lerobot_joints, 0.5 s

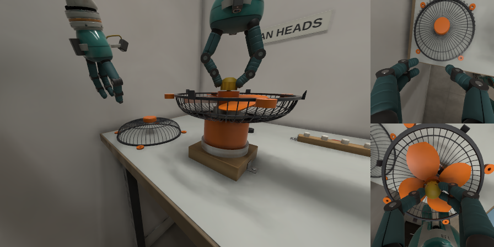R joints 137 42 -92 92 116 -82 165, 475 7 181, 2 0 -100, 0 -100 0, 24, tips 0 -21 145, 12 20 146, -12 20 147. L joints 92 94 -56 122 -93 85 -61, 485 318 147, 31 6 -95, -38 -90 -18, 53, tips 0 35 145, 12 -35 147, -12 -34 146. Torso joints 408. Base. Head 15 16. Camera 190 24 164, 93 25 -27, 26 -97 0
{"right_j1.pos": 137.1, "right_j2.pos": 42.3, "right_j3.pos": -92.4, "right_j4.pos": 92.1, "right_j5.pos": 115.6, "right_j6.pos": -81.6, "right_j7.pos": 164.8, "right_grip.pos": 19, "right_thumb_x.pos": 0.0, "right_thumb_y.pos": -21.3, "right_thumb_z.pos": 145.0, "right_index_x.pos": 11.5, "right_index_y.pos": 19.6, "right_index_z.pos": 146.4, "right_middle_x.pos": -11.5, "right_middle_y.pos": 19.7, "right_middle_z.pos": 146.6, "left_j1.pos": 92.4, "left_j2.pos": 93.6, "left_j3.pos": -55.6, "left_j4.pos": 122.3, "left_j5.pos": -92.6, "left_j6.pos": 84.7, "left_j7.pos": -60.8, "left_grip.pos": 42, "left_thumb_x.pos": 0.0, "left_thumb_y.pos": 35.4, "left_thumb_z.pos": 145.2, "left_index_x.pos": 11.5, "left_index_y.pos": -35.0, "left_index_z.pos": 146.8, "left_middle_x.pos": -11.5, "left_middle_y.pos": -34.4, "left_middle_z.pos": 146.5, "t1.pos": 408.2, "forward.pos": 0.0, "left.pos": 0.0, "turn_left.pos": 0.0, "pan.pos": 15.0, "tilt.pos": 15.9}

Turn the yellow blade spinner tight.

{"right_j1.pos": 135.8, "right_j2.pos": 42.3, "right_j3.pos": -90.3, "right_j4.pos": 91.9, "right_j5.pos": 114.5, "right_j6.pos": -83.2, "right_j7.pos": 144.1, "right_grip.pos": 30, "right_thumb_x.pos": 0.0, "right_thumb_y.pos": -28.9, "right_thumb_z.pos": 145.3, "right_index_x.pos": 11.5, "right_index_y.pos": 28.0, "right_index_z.pos": 146.7, "right_middle_x.pos": -11.5, "right_middle_y.pos": 28.2, "right_middle_z.pos": 146.9, "left_j1.pos": 92.4, "left_j2.pos": 93.6, "left_j3.pos": -55.6, "left_j4.pos": 122.3, "left_j5.pos": -92.6, "left_j6.pos": 84.7, "left_j7.pos": -60.8, "left_grip.pos": 42, "left_thumb_x.pos": 0.0, "left_thumb_y.pos": 35.8, "left_thumb_z.pos": 145.3, "left_index_x.pos": 11.5, "left_index_y.pos": -35.6, "left_index_z.pos": 147.0, "left_middle_x.pos": -11.5, "left_middle_y.pos": -35.6, "left_middle_z.pos": 146.7, "t1.pos": 408.1, "forward.pos": 0.0, "left.pos": 0.0, "turn_left.pos": 0.0, "pan.pos": 15.0, "tilt.pos": 15.9}
